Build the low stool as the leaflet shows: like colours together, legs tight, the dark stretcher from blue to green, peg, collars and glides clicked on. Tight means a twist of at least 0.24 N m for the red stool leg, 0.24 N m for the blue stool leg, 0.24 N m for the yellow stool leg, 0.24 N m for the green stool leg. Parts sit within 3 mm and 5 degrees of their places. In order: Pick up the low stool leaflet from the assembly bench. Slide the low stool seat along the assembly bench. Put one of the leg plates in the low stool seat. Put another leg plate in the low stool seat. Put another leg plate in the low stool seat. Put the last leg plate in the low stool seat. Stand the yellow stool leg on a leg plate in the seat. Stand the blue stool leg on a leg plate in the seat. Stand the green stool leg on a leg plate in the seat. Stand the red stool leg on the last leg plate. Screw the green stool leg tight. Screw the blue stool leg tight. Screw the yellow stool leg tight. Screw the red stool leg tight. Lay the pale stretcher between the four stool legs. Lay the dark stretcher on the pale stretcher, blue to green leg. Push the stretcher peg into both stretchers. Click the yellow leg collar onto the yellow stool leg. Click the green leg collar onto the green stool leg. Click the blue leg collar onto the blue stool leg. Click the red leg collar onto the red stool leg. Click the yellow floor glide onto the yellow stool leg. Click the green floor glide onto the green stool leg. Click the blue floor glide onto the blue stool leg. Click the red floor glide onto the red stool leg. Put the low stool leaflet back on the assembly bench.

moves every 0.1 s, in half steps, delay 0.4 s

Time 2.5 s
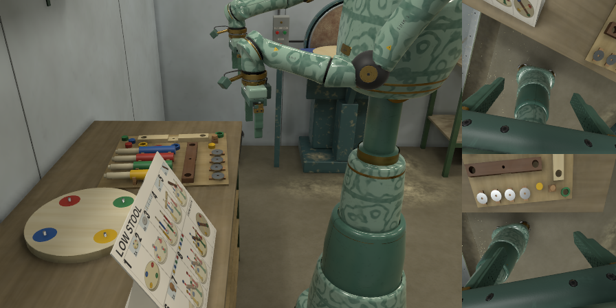C527 R511613639500600500484500599110e576543666 L518618519499600500485500599110e586572494

hold
Le493498482
Le481494455
R501498499 Le474488439
Le468480436
Le464474435
R500500500 L501500499e462468439
Le461462443
Le459456450
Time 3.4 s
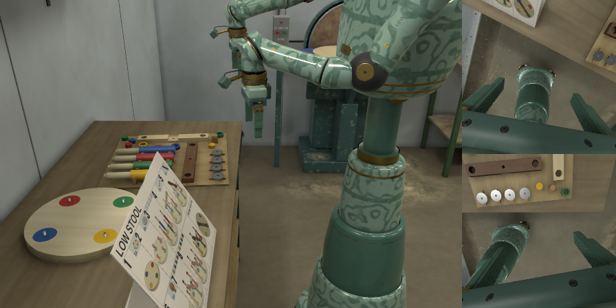C527 R511613639500600500484500599110e576543666 L517618519499600500485500599110e582571486

L500500497e459452456
Le459448461
Le458444468
Le459442476
R500494500 L500492494e466448480
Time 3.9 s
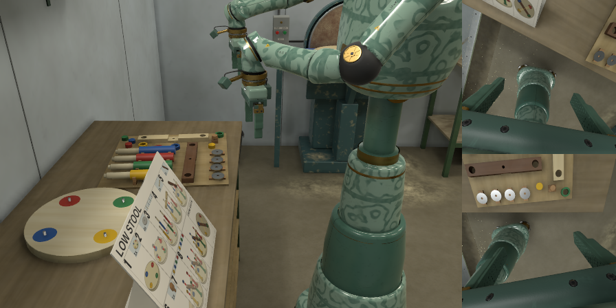C527 R510613639500600500484500599110e576543666 L518618519499600500485500599110e572562471

R501480499 L499478484500504500500e482462476
R501462499 L499460473500508500500
R503440500 L500436458501512499500
R501424499 L499418445501516499500
R501418499 L498410438499516499500
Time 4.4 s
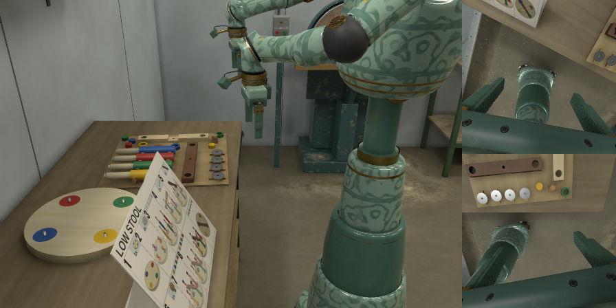C527 R510612639500600500484500599110e576543666 L517617518499600500485500599110e561547463

R500426500 L498406438499516499500
R501446501 L498404438499518499500
R501468501 L496406436500518497500
R500486500 L496404436500518497500
L498406435499518499500
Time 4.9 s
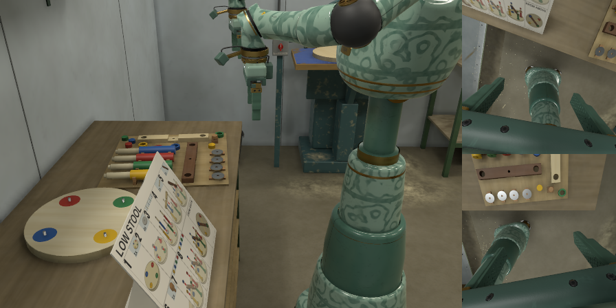C527 R511594638500600500484500599110e575534671 L517597505499600500498500600110e561536449

L498404435499518499500
L498404438499518499500
L498404438499518499500
L498406438500518497500
L496408439501516499500
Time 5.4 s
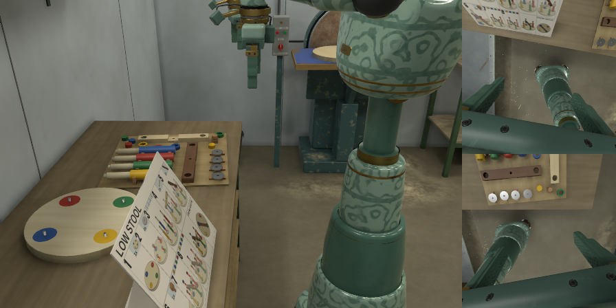C527 R510588639500600500484500599110e575530672 L517574489499600500514500599110e565520435

L496418445500514500500
L499440459499512499500
L499464476499508499500
L499484490
hold
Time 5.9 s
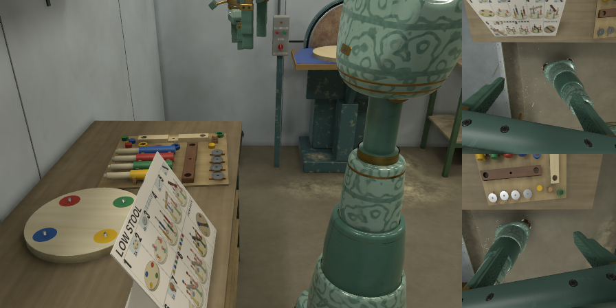C527 R510588639500600500484500599110e575530672 L516546471499600501531499595110e571505426

hold
hold
hold
hold
R501502501 L501502501
R501508501e500504503 L501508501e500508500
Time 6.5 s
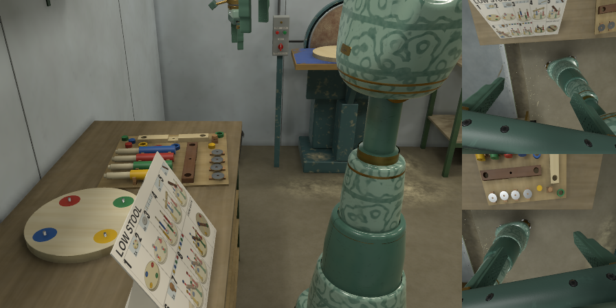C527 R510588639500600500484500599110e575530672 L516540466500600500536500593110e573500424

R501516499e497510503 L500516500e501512499
R501522499e497516503 L501524499e501516499
R500528500e499522501 L501530499e501520499
R500538500e499528501 L500536500e501526499
R500544500e499534501 L500542500e501532499
R501550501e499538501 L501550499e501538499
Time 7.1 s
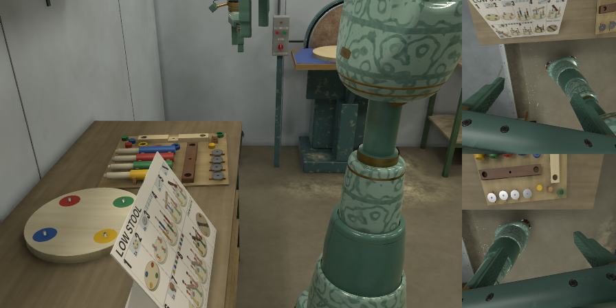C527 R511591639500600500484500599110e574531673 L516542466500600500536500593110e573502424

R501546501e499538501 L501548499e501538499
R501542499e499538501 L500542500e500538500
R501542499e499540501 L500542500e500540500
R500542500e499540501 L501542501e500538500
R500544500e499540501 L503544500e501540499
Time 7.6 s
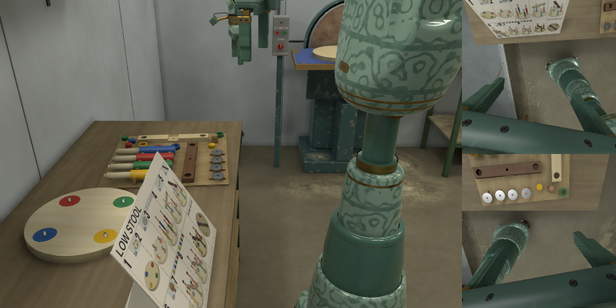C527 R511603639500600500484500599110e574539673 L516554466500600500536500593110e573510424

R501544501e499540501 L501544499e501542499
R500544500e499540501 L500544500e500540500
R501544499e499542501 L500542500e499540499
R501544499e500542500 L500542500e499542499
R501540501e500538500 L501542499e499538499
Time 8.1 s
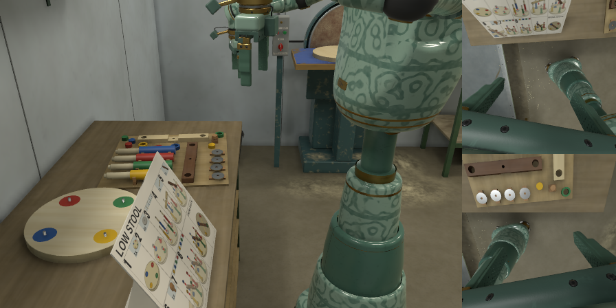C527 R510614639500600500484500599110e573550673 L516565466500600500536500593110e574521424

R500534500e499532501 L501536499e499532499
R500534500e499532501 L500534500e499534499
R503536500e499534501 L501536501e499536499
R501538501e499534501 L501538501e499536499
R500538500e499534501 L500538500e499534499
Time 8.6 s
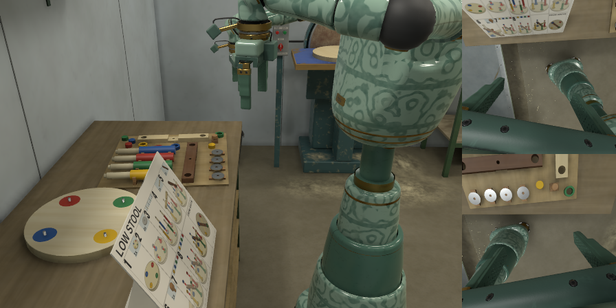C527 R511627639500600500484500599110e573562674 L516579466500600500536500593110e573532424

R500536500e499534501 L500536500e499534499
R500536500e499534501 L501536499e499536499
R500536500e499534501 L501536499e499536499
R500538500e499534501 L500538500e499536499
R501538499e499534501 L500538500e499536499
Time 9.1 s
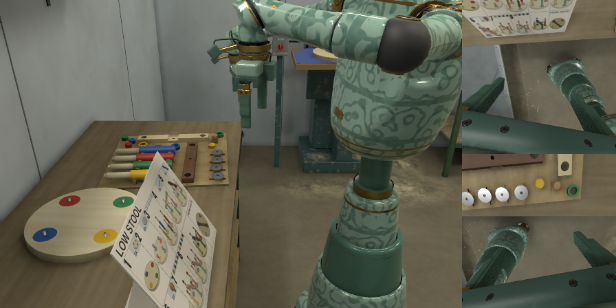C527 R511637639500600500484500599110e573571674 L516589466500600500536500593110e573542423

R501534499e499532501 L500536500e499534499
R500532500e497530503 L501532501e499532499
R501538501e497534503 L503538500e497536497
R501542501e497538503 L501542499e497540497
R500544500e496540501 L500542500e497542497
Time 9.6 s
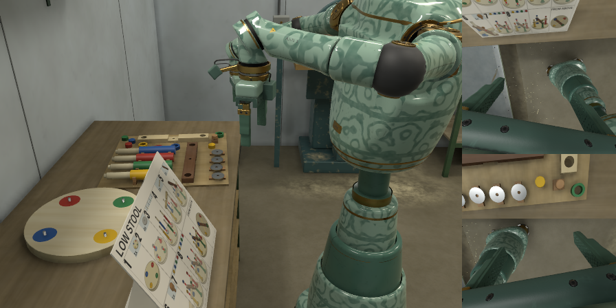C527 R511648639500600500484500599110e573580674 L516599466500600500536500593110e573552423

R501546499e496540501 L500544500e496542496
R501542499e497538503 L500544500e496542496
R500540500e497536503 L503540500e496540496
R501536501e497532503 L503536500e496536496
R501530501e497528503 L500530500e497532497
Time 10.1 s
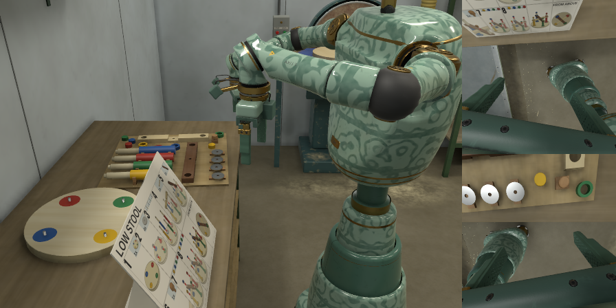C527 R510658639500600500484500599110e572590675 L516609466500600500536500593110e572562422

R500522500e497522503 L500522500e497524497
R500514500e499514501 L501514499e499514499
R501508499 L503508500
hold
hold
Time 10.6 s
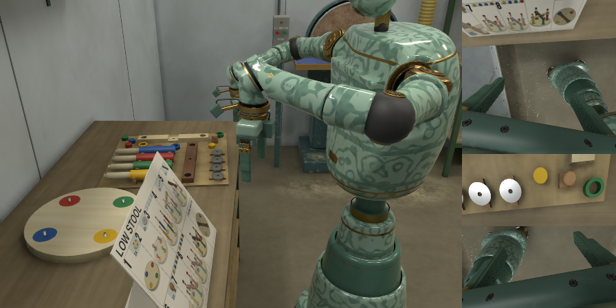C527 R511669639500600500484500599110e571599676 L516620466500600500536500593110e571573421

L500500500
hold
R501500501
B501502499
B502506498
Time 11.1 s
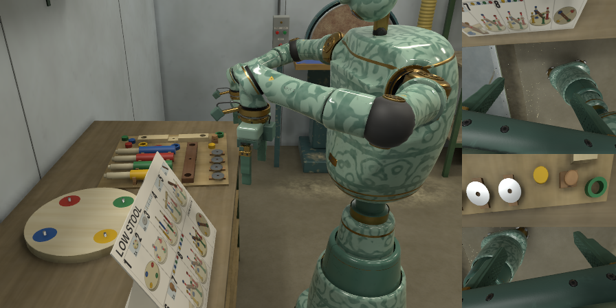C527 R511671639500600500484500599110e571601676 L516622466500600500536500593110e571574420

B505513495
B508520492
B510527490
B512533487
B515539485
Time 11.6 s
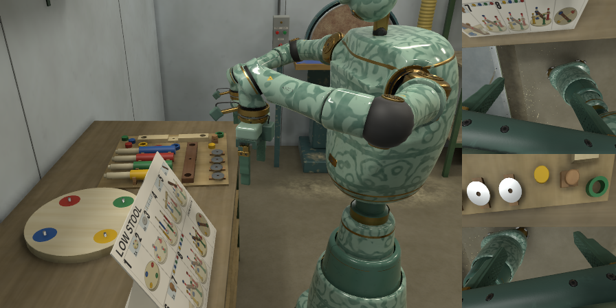C527 R511671638500600500484500599110e571601675 L515622465500600500536500593110e571574419

B517545483
B519549481
B521554479
B523558478
B524561477
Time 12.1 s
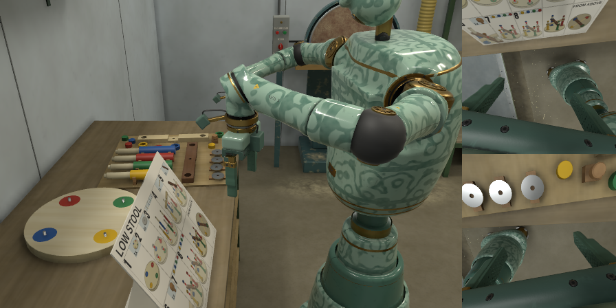C527 R511671626500600500488500599110e573601660 L509622453500600500540500592110e561574405

B525564475
B526565475
B526565475
B525565475
B526565475
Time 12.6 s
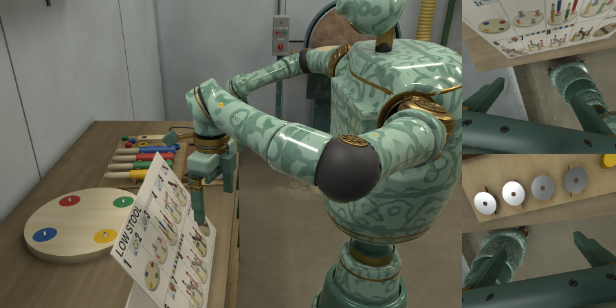C527 R510671600500600500497500600110e575601632 L492622428500600500548500588110e543574378

B525564475
B524562476
B523558478
B521554479
B520551480
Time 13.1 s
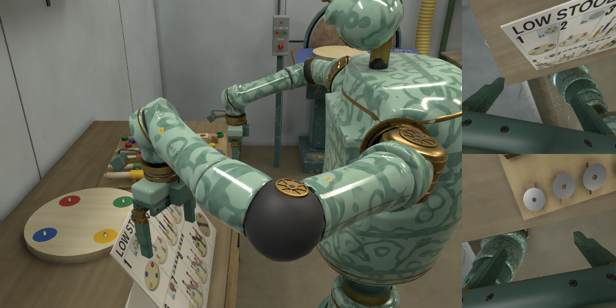C527 R506671572500600500507500600110e574601598 L471622403500600500557500582110e517574349

B518547482
B516541484
B513535487
B511529489
B509524492
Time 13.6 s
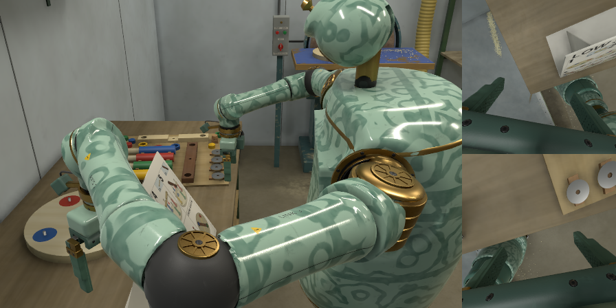C527 R501671549500600500515500599110e571601569 L452622384500600500563500577110e493574325

B506516494
B503508496
hold
hold
hold
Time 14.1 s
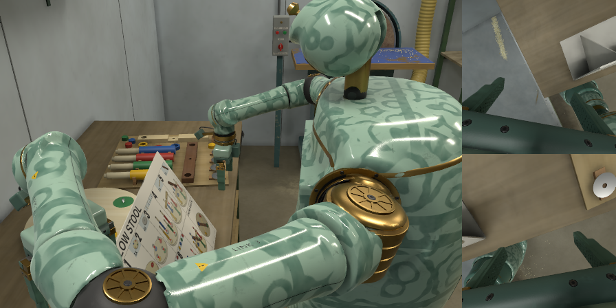C527 R497670537500600500519500598110e567602552 L441622373500600500566499575110e478575311

hold
hold
hold
R493486490500500500460 L497502517504506499460
R487468479500500500460 L497502540511512494460
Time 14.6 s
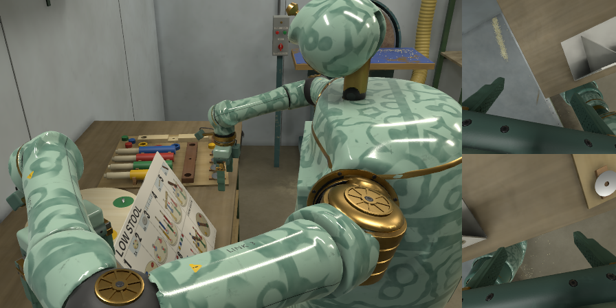C527 R498671537500600500520500598110e566602550 L441622373500600500567500574110e476575310

R482446464500500500460 L498500569517520489468
R476428453500500500474 L498500598523528486500
R475420449 L497498615527532488500
R476422450 L499498619528534486500
R482438459 L500498617530534485500
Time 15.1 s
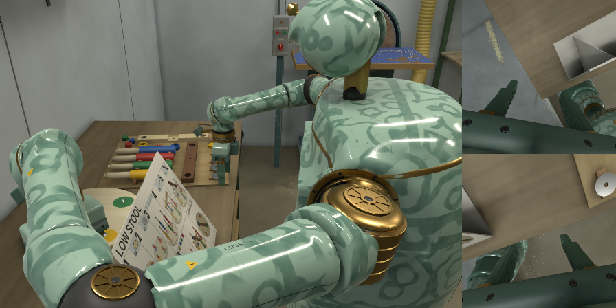C527 R497666534500600500520500598056e566602550 L441622380503600505571494570069e475576312

R486460472 L502496619531534483500
R492482486 L502496619530534485500
L500496620531534486500
L502494613530532488500
L500494600527530488500
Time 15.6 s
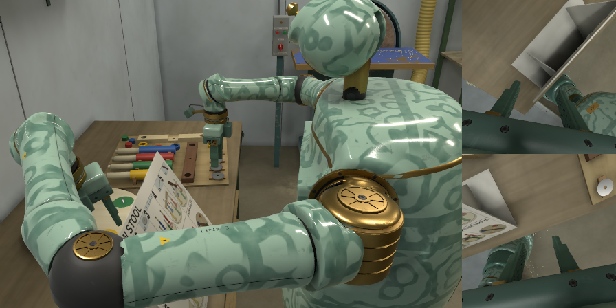C527 R492647523499600501520500598044e557601549 L442620408520595524585471543060e465581332

L499498576521522490500
L500500551514514494500e511514571
L500500523506508497500e509512544
hold
L496502499
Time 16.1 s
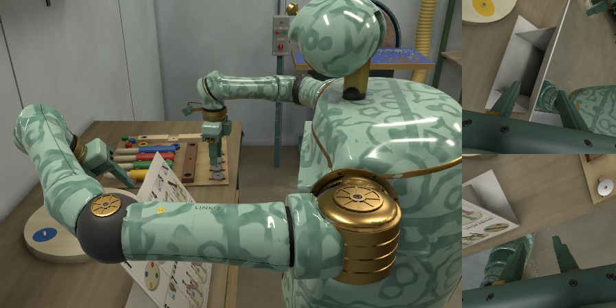C527 R491645522499600500520500598044e555601549 L443618442545581539587451502060e462587361

hold
hold
hold
hold
R494500494 L494502497
R493500493 L493502496
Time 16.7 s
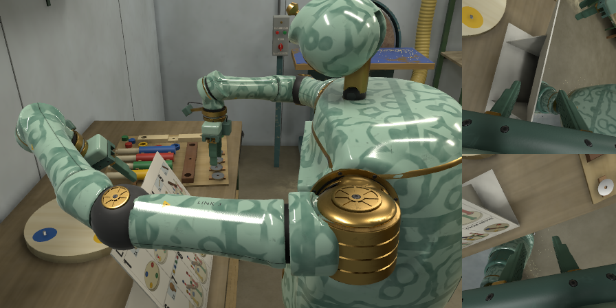C527 R491645522499600500520500598044e555601549 L443618446548578539586450495060e463589371

R493500496 L493502496
hold
hold
R497500497 L499504499
L503512503
L510520507
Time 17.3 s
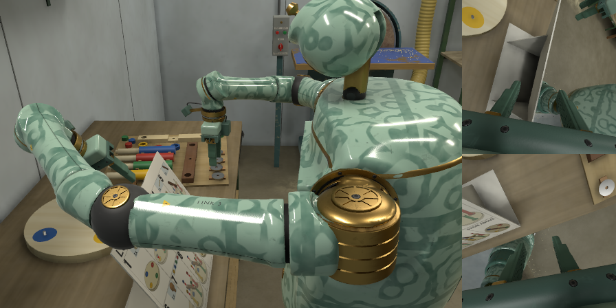C527 R491645521499600500520500598044e555602549 L442618446548578539586450496060e463589371

L518534516
L524544521501498501500
L528548523
L527548521
L525548520
